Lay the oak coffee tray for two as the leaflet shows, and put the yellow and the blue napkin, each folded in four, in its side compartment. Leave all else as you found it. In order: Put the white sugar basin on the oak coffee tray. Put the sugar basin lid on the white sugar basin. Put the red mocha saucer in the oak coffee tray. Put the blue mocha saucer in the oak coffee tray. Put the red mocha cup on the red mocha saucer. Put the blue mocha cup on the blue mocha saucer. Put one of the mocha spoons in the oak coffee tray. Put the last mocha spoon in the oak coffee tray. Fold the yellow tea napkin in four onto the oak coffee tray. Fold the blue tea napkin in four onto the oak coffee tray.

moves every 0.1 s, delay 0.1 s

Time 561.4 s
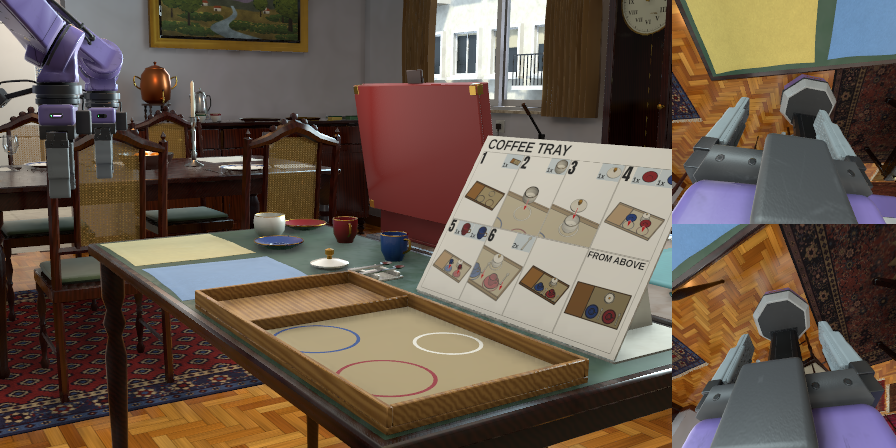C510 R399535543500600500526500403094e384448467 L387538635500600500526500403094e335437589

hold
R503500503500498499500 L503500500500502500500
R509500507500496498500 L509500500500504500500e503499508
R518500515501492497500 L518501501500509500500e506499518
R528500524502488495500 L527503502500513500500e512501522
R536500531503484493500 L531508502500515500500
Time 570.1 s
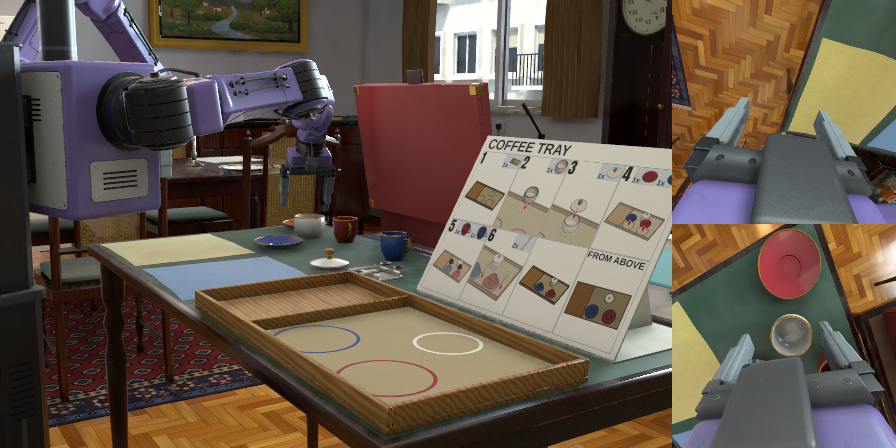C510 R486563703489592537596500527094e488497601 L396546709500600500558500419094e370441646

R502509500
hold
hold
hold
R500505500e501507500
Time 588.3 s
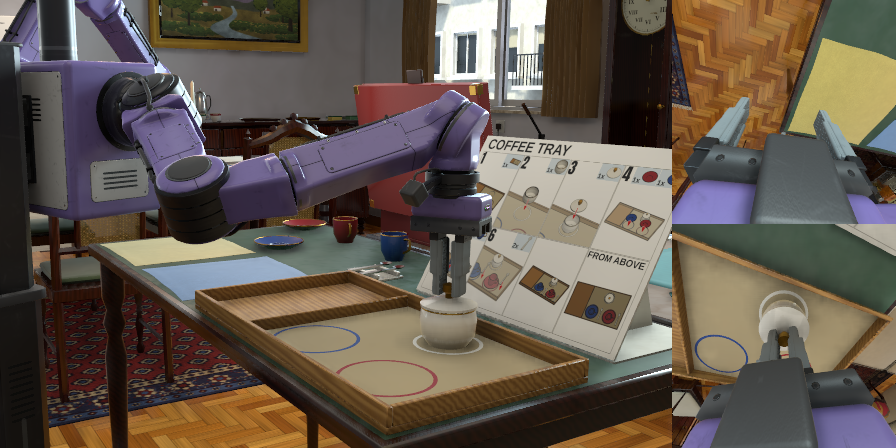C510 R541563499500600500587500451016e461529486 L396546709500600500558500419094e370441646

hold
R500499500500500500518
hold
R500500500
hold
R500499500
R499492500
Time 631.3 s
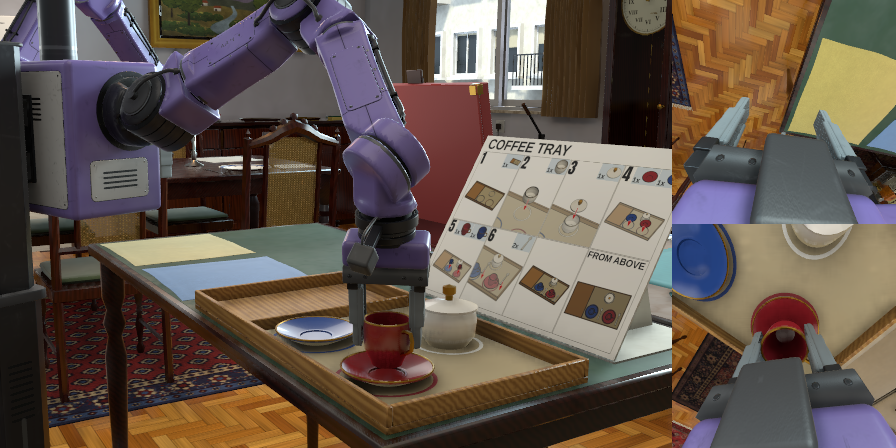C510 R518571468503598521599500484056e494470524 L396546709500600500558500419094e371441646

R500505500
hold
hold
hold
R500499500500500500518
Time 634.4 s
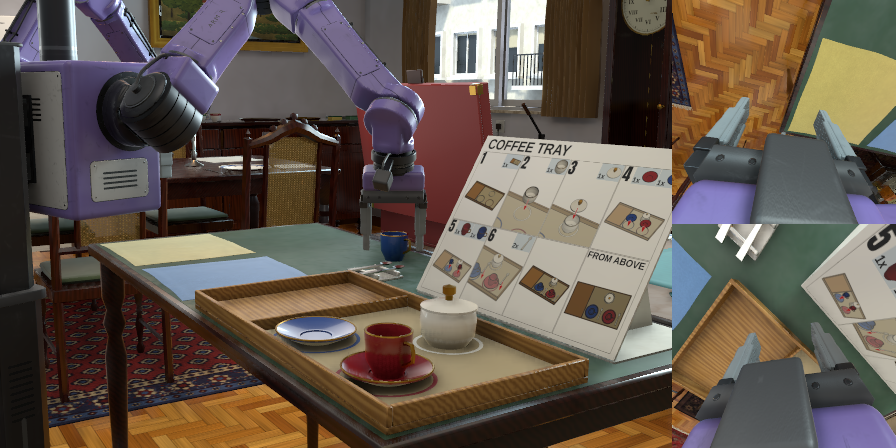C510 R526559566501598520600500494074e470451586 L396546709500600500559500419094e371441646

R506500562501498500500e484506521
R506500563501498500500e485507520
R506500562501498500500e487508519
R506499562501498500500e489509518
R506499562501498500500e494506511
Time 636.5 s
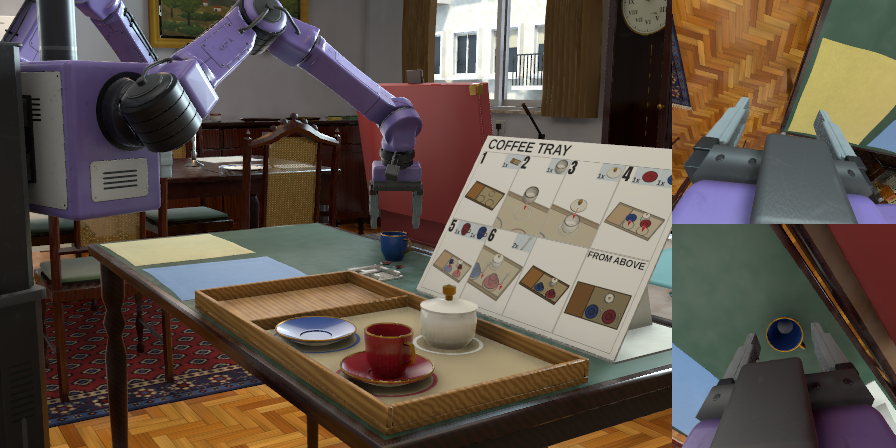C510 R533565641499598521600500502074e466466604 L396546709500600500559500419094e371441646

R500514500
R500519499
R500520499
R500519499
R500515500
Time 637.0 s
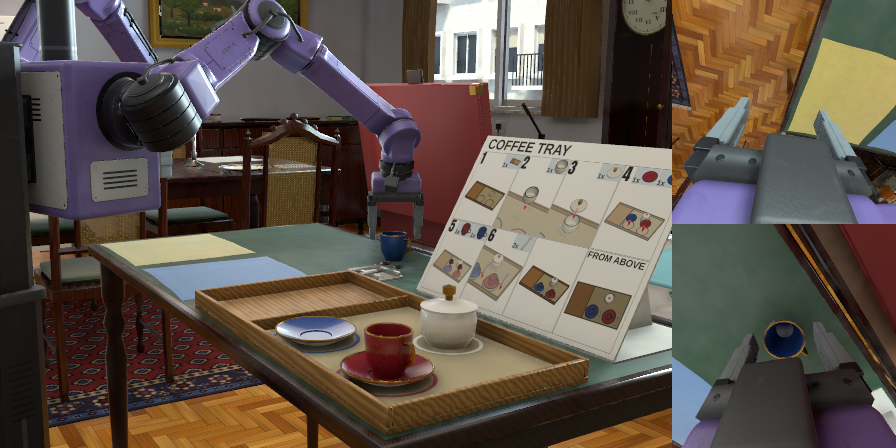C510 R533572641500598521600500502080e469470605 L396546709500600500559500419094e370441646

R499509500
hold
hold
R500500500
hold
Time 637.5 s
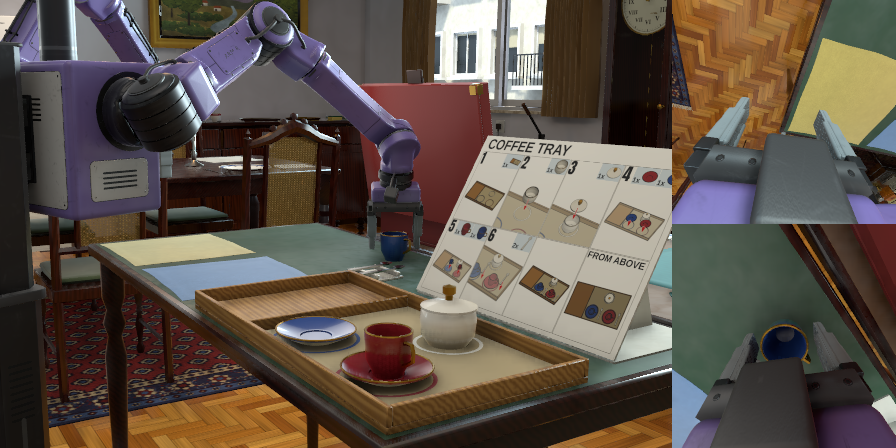C510 R533575641500598521600500502080e469471605 L396546709500600500559500419094e371441646

R500500500500500500460
R500500500500500500460
R500500500500500500460
R500500500500500500490
R500498499500500500490
R500490499500500500490
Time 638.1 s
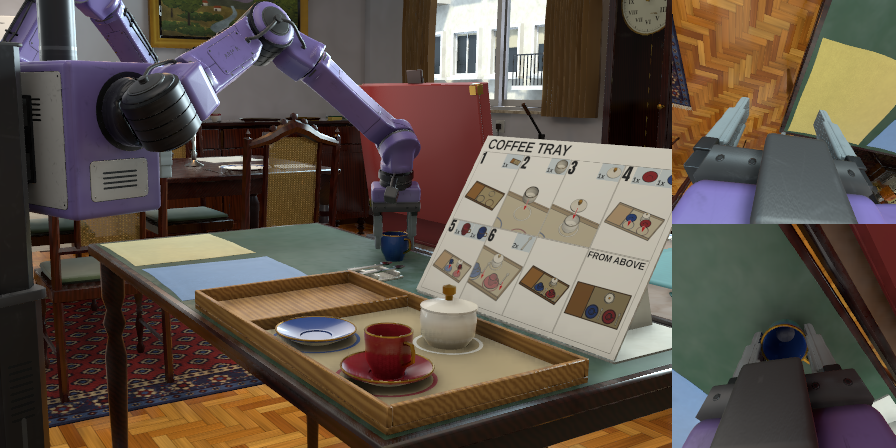C510 R533575641500598521600500502056e469471605 L396546709500600500559500419094e371441646

R500479498
R498465494
R495460484e484474490
R491466466500501500500e483470486
R487478451499502501500e484470483
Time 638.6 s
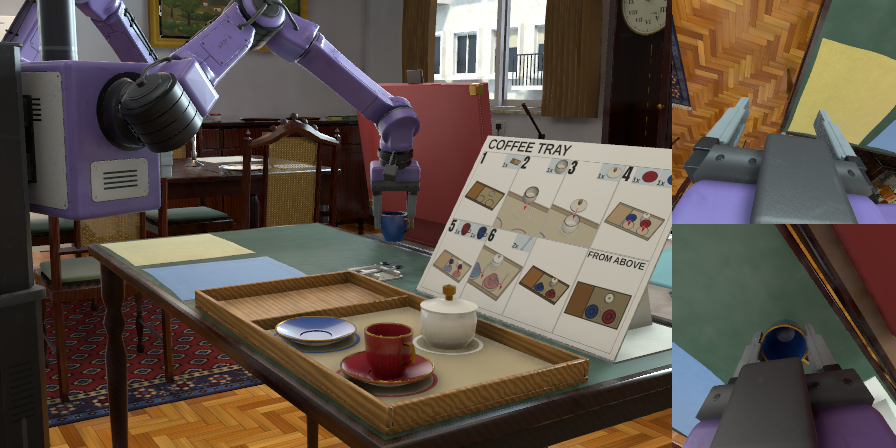C510 R531561635501598521600499502056e464461601 L396546709500600500559500419094e371441646

R485489442e488472480
R484495439500502501500e491476480
R483499438500502500500
R483500438499503500500
R483500438
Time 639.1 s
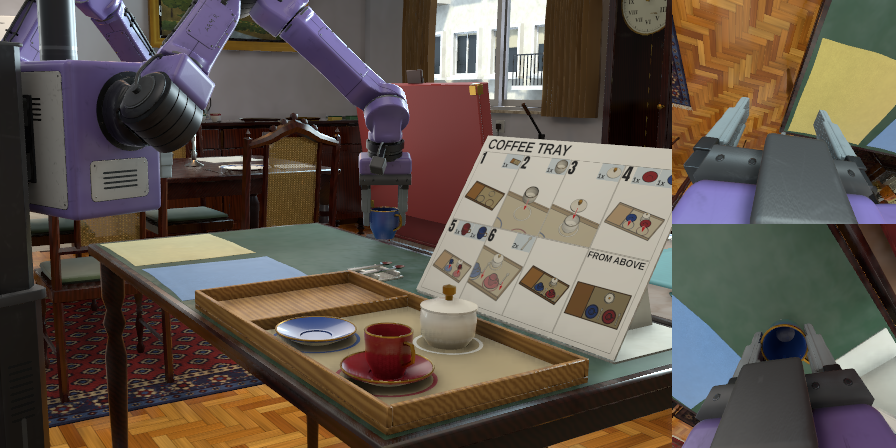C510 R524559608501598522600499498056e460450591 L396546709500600500558500419094e371441647

R483500438499502501500e499485477
R483501438500502501500e500487478
R484501438499503500500
R484500438499503500500
R483500438
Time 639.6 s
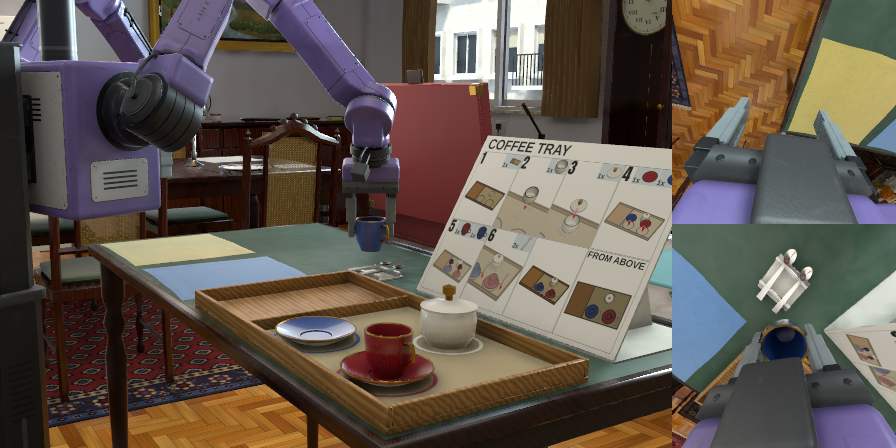C510 R516559579502598521600499494056e460443580 L396546709500600500559500419094e370441646

R483500438499502500500e505492475
R483501438499503500500e506494478
R483500439e507496478
R482500439499502501500e510500484
R482500438499502501500e514503487
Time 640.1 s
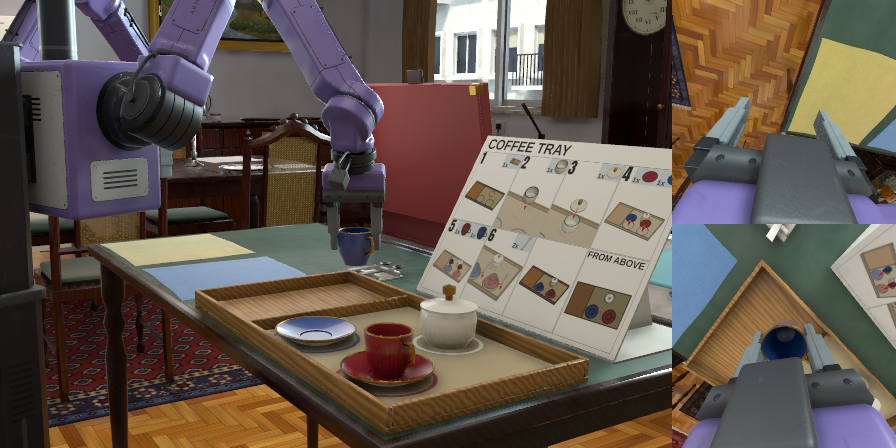C510 R509559551502598522600500491056e463439568 L396546709500600500558500419094e371441647

R483500438499503500500e519507491
R484500438499503500500e521507487
R484501438e521507479
R484501438499502500500e519506471
R484503441499503500500
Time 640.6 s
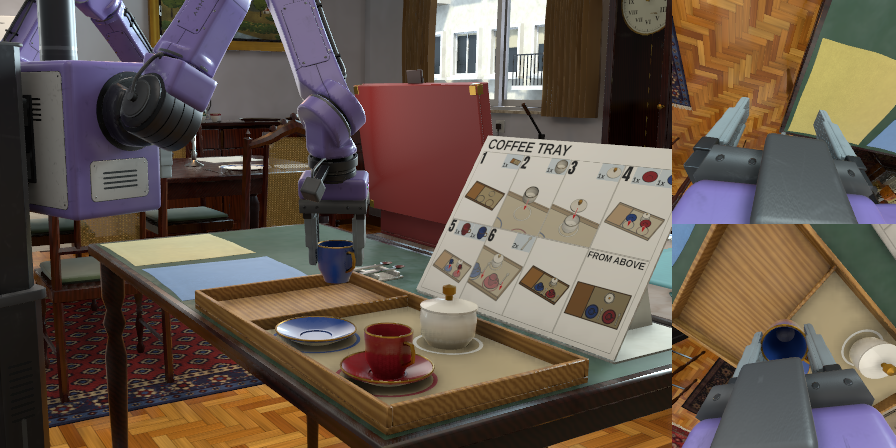C510 R502559523503598522599500487056e472442559 L396546709500600500559500419094e370441646

R485506448
R488510459
R492512472499501501500
R495511483
R498506491
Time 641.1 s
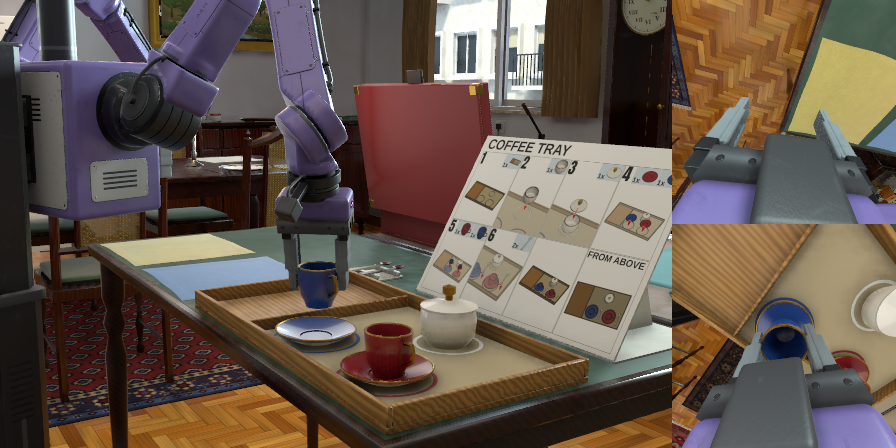C510 R497563505503598522599500484056e478445545 L396546709500600500559500419094e370441646

hold
hold
hold
R500500500
R500502500
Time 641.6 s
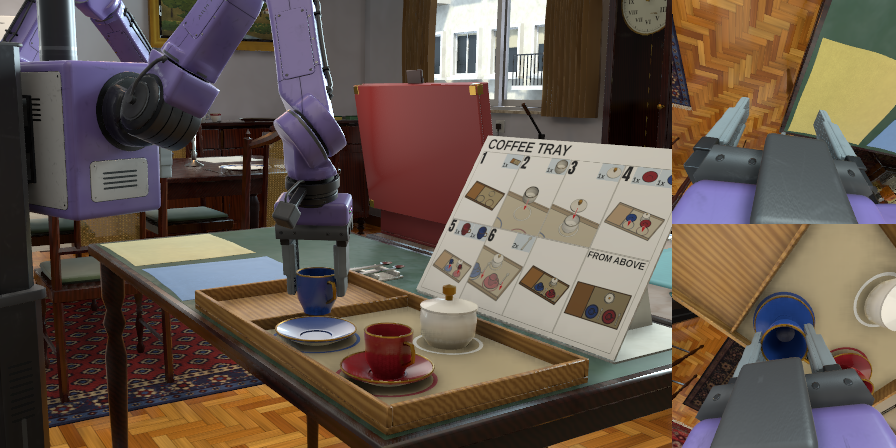C510 R497564504503598521599500484056e478446545 L396546709500600500559500419094e370441646

R499508500
R498514501e507506494
R498517501e508507492
R498516500499500500500e507506492
R499513500e505505492
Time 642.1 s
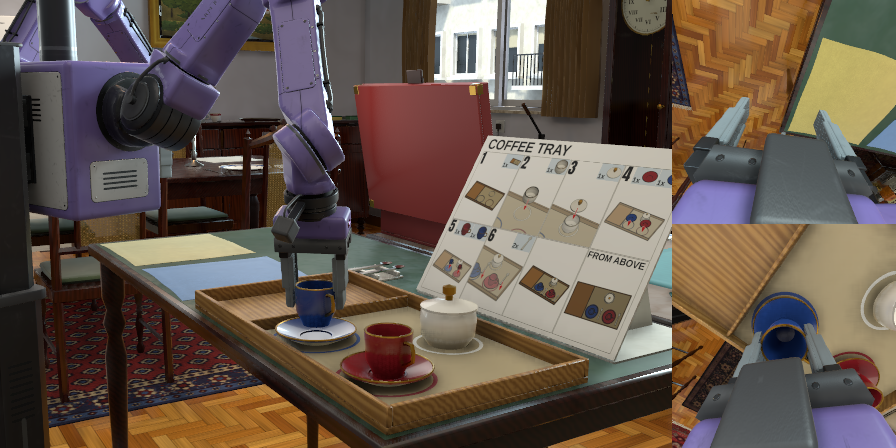C510 R496570505503598521599500484056e481448542 L396546709500600500559500419094e370441646

R500509500e504504494
R500505500e502502497
Re501501499
hold
hold
R500500500500500500518
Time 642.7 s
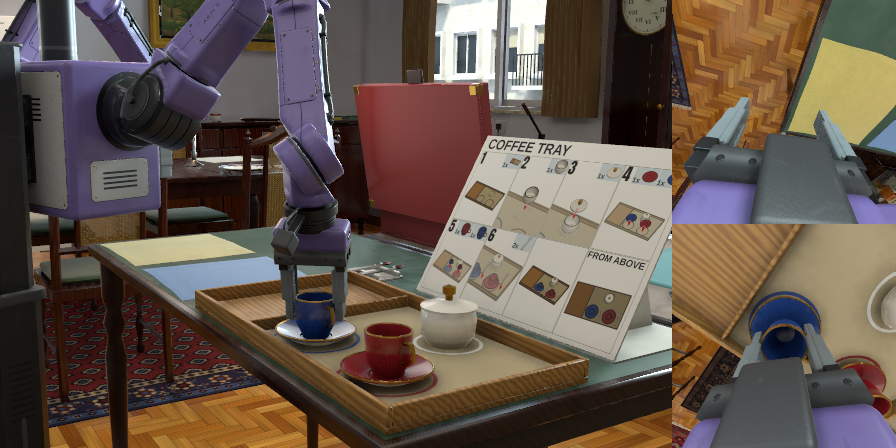C510 R496572505503598520599500484056e482449540 L396546709500600500559500419094e371441646

hold
hold
hold
R500497500
R499490500
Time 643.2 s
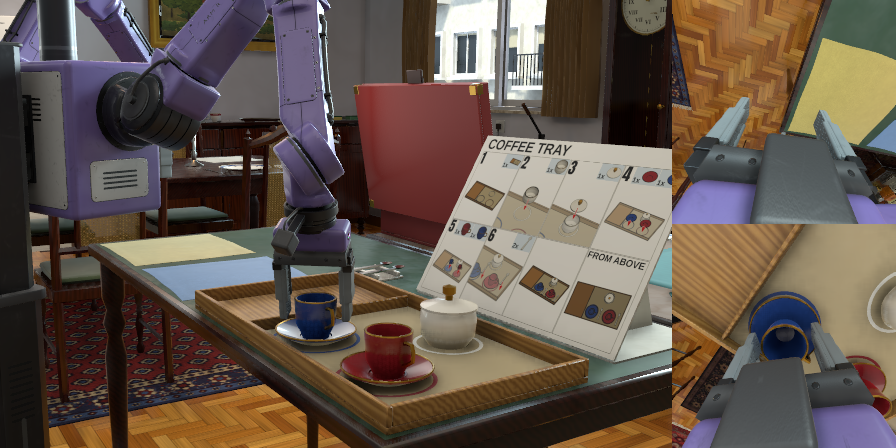C510 R496572505503598520599500484074e482449540 L396546709500600500559500419094e371441646

R499481501 L501501499
R500469501
R501462505500501500500e483486528
R504459515500502500500e480485538
R507464529499504500500e477487544
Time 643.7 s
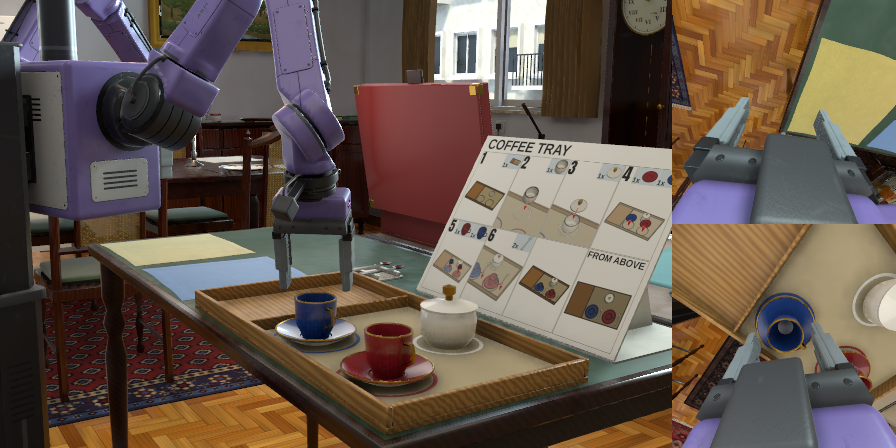C510 R497558507504598520599500483074e475443551 L396547709500600500559500419094e371441646

R511476543499506500500e477491548
R514488554499507501500
R516496559499508501500
R517498559498508501500e476503544
R516500559498509500500e476505542
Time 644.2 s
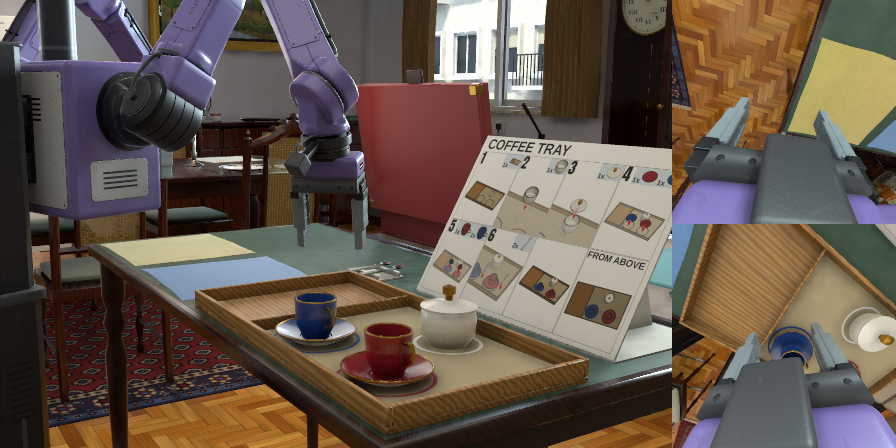C510 R503551530505599516596500472074e464441573 L396547709500600500559500419094e371441646

R516500560499509500500e476508539
R516500560499508501500e476509535
R516500560499508501500e476511532
R515501560499508501500e477509526
R515501560499509501500e480503513
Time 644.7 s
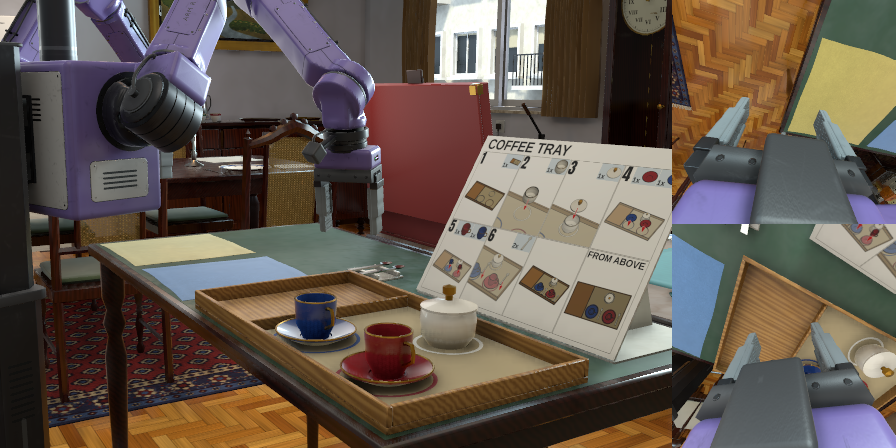C510 R510551557505599511591500459074e452446590 L396547709500600500559500419094e371441646

R515500560499509501500e486497501
R517499560499508501500e492494495
R517499560500508500500e498495494
R516500560500508501500e504498495
R516500561499509501500e509500497
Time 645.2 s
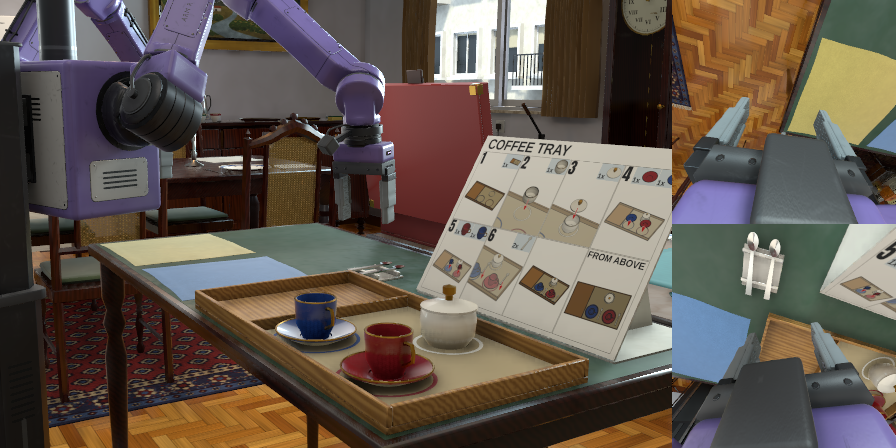C510 R517552585505600507585500447074e448445591 L396547709500600500558500419094e371441646

R516500561499509501500e513502498
R516500560499508501500e515506502
R515500557500507501500e517508504
R513500550500507501500e515510507
R510499541500506501500
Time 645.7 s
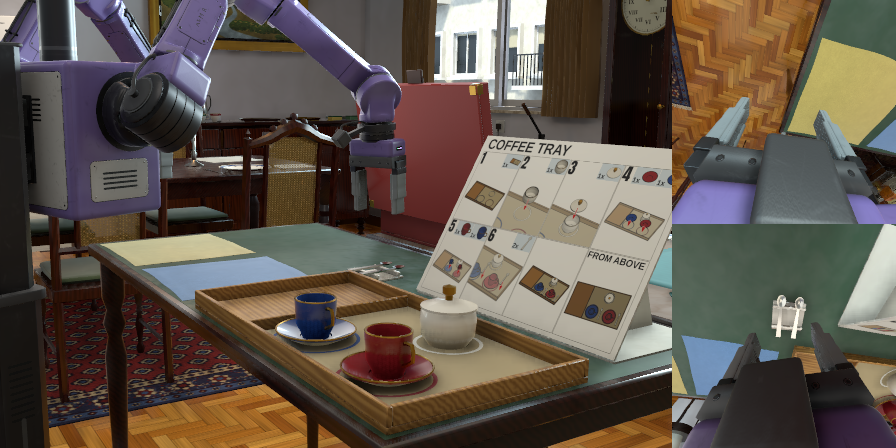C510 R524552611503600503577500436074e455449592 L396547709500600500559500419094e371441646

R507500530500504500500
R505500520500503500500
R502500510
hold
hold
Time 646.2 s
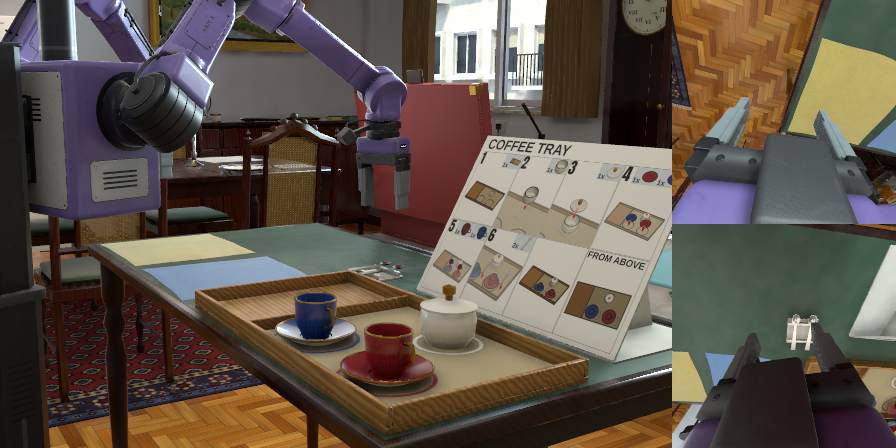C510 R526552620503600503574500433074e457452596 L396547709500600500558500419094e371441646

hold
B495500498
B482500495
B466500490
B454501487
B446501484
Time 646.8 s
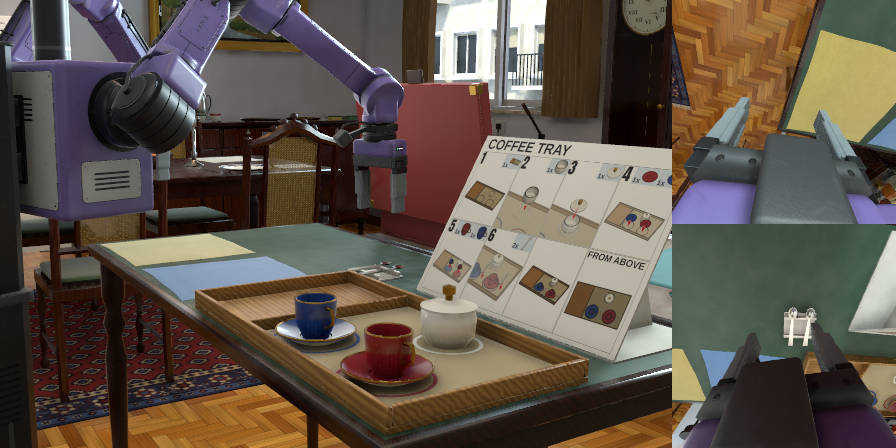C510 R521552610503600502573500431074e449452584 L393547702500600500557500418094e365441637

B443501484
B445501485
B453501485
B465500490
B481500495
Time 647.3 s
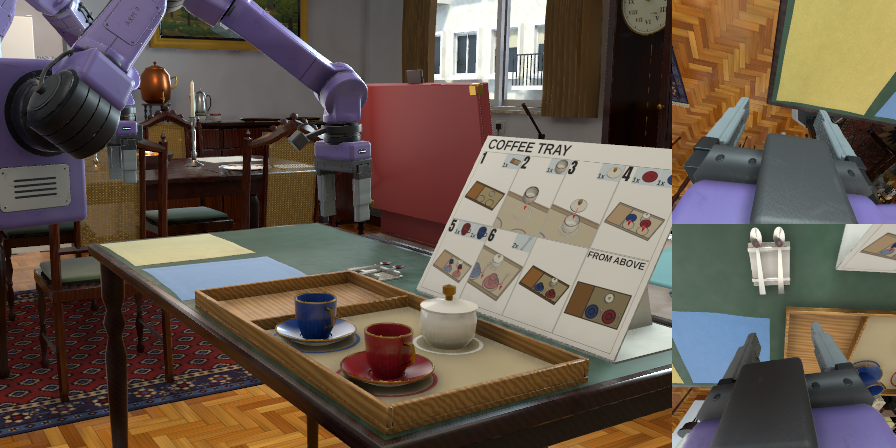C510 R504551580503600503569500427074e433452560 L381546679500600500552500415094e351441618

hold
hold
hold
hold
hold
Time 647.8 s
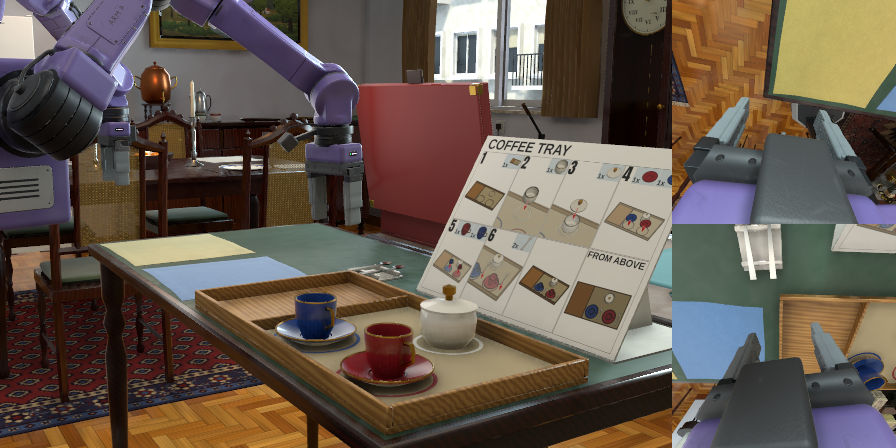C510 R503552578503600502568500427074e432452559 L381547677500600500552500414094e350441617

hold
hold
hold
hold
hold
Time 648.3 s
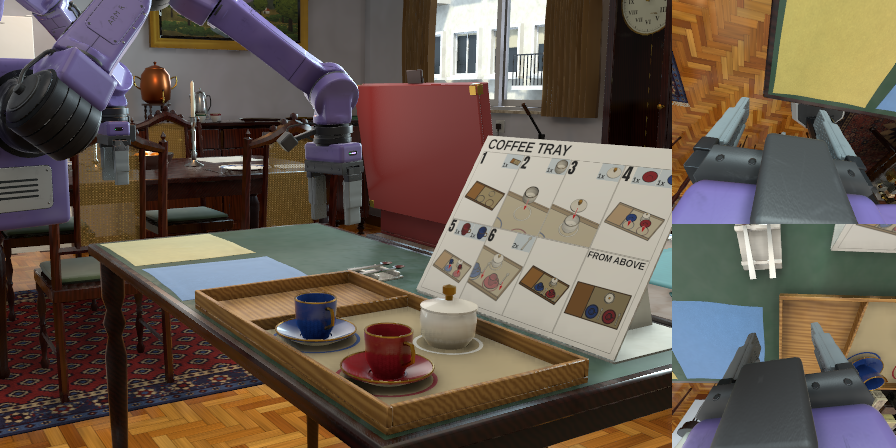C510 R503552578503600503568500427074e432452559 L380547677500600500552500414094e350441617

R500499500500500500460
R504500506500501500460e505501498
R508501515500502501463e511504498
R515501526499504501500e517512504
R521501537499506501500e520522511
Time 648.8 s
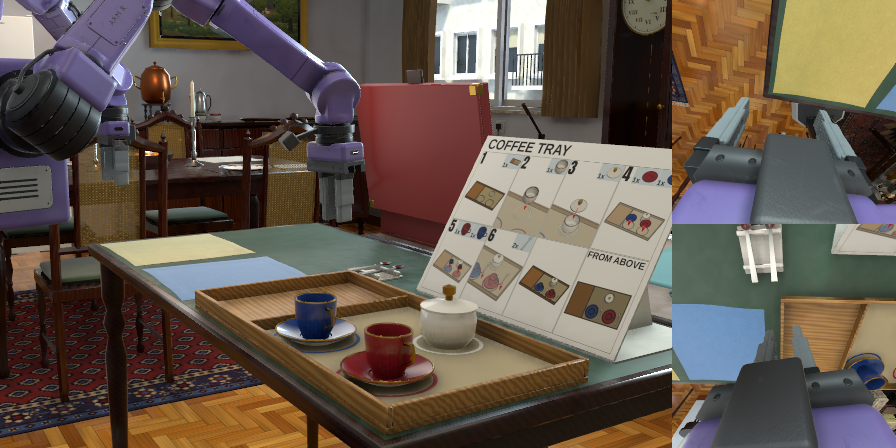C510 R504552581503600502567500426026e435454559 L380547677500600500552500414094e350441617

R526504545499507501500e524532516
R527511547499507502500e528540517
R524524542500506501500
R520536534500505501500
R513541522
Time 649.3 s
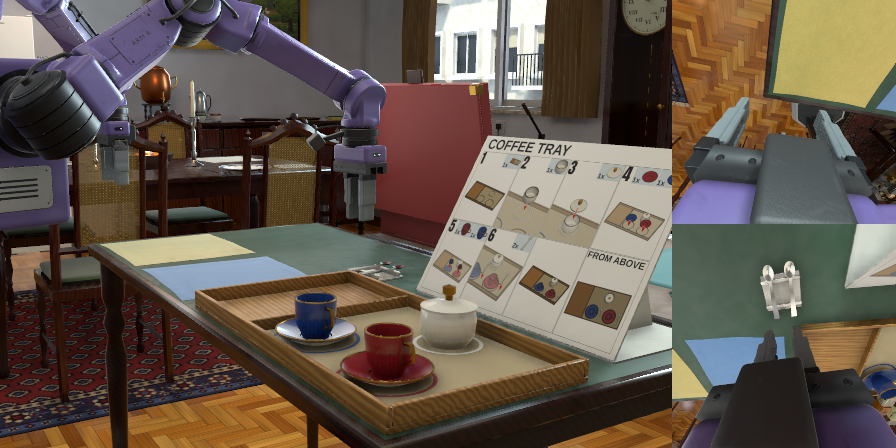C510 R516557601500600500559500419026e448472566 L380547677500600500552500414094e350441617

R508538513501502500500
R504530506
R501521503
R500511502
R500504501
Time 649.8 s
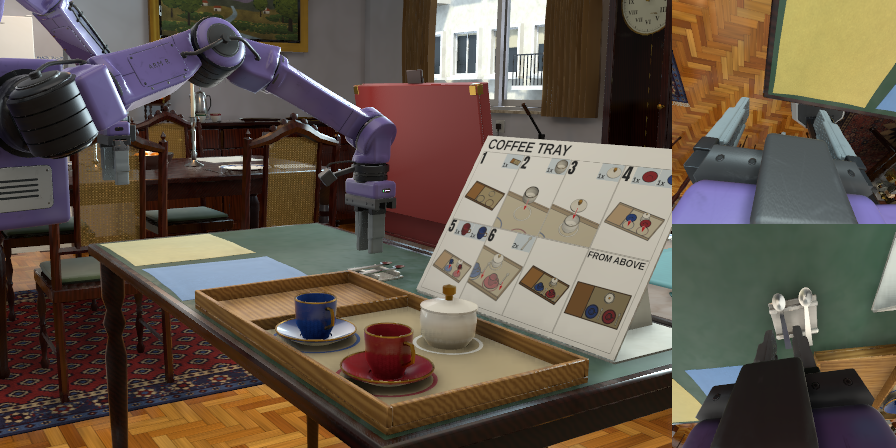C510 R519572606500600500557500418026e452482568 L380547677500600500552500414094e350441617

R500501500500500500500
hold
hold
R501506500
R501512500
R501516500
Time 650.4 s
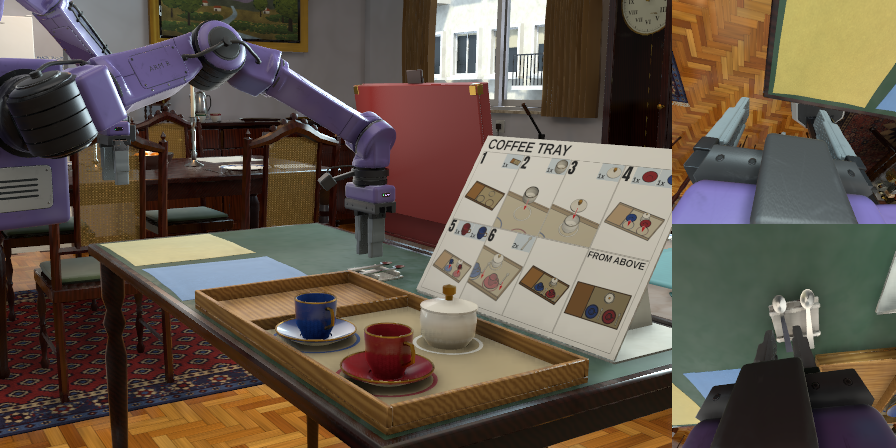C510 R519574606500600500557500418026e453484568 L380547677500600500552500414094e350441617

R501515499
R501510499
hold
hold
hold
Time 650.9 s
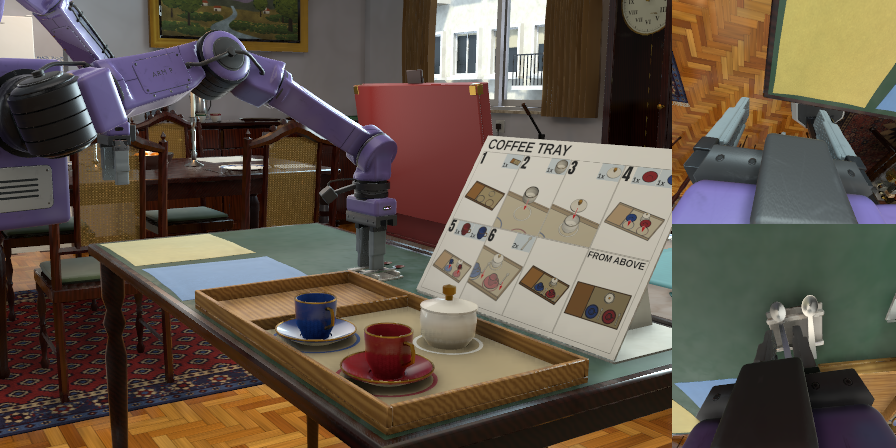C510 R519578606500600500557500418026e454486568 L380547677500600500552500414094e350441617

R500500500500500500474
hold
hold
hold
R500495500
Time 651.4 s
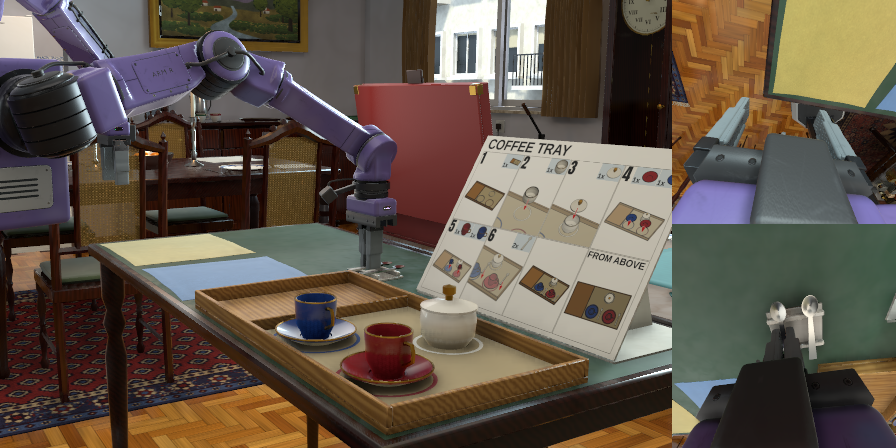C510 R519578606500600500557500418007e454486568 L380547677500600500552500414094e350441617

R500487500
R500472499
R500457498
R503450488e492471493
R508453474
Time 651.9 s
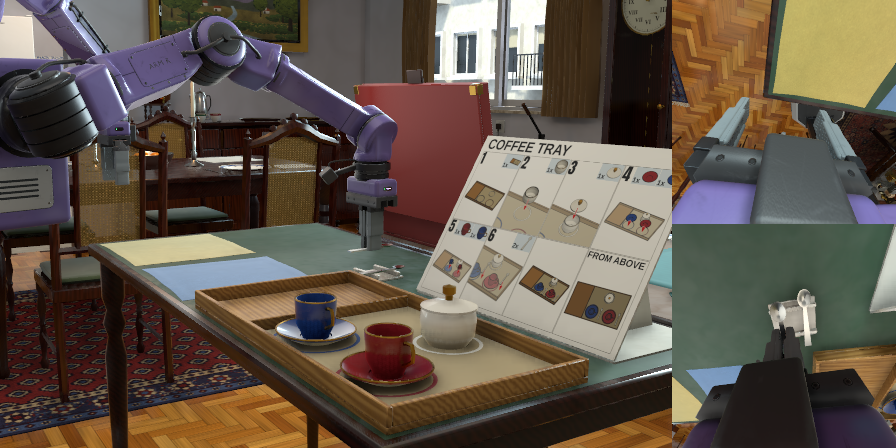C510 R520564605500600500557500418007e451478567 L380547677500600500552500414094e350441617

R513466457499501500500
R515482445
R512494438
R505499435500501500500
R498499435
